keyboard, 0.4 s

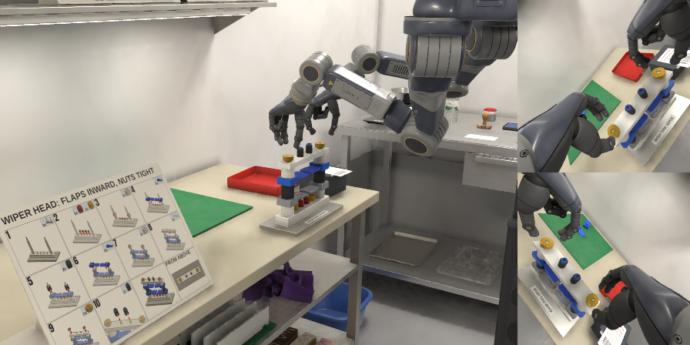R 185 383 1767, 0 100 -1, -97 0 25, 38, tips 15 20 124, 24 73 125, 7 74 125, -10 40 65, -22 39 59. L 84 382 1619, 0 100 -1, 60 0 -80, 38, tips 15 -20 124, 24 -73 125, 6 -73 125, -10 -40 65, -22 -39 60. Base. Camera 1509, 0 28 96, 100 0 0

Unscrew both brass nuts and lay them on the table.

R> a1 s1 L> a1 s1
